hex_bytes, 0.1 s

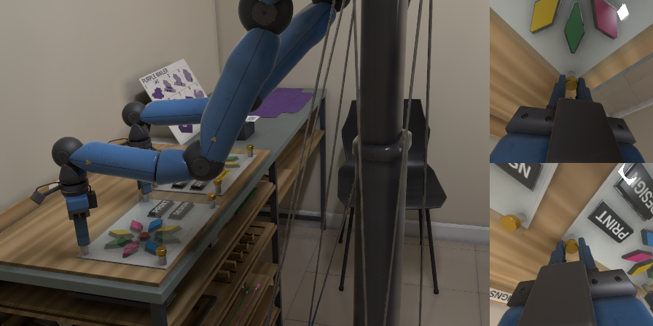R -333 649 1580, 0 100 0, 48 0 -88, 28. L -436 649 1273, 0 100 0, 34 0 -94, 24. Base. Camera 1533, -2 35 94, 100 5 0

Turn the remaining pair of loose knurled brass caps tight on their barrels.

8018078027FF8005C995E8008008007FF7FE5C9A1A800800800
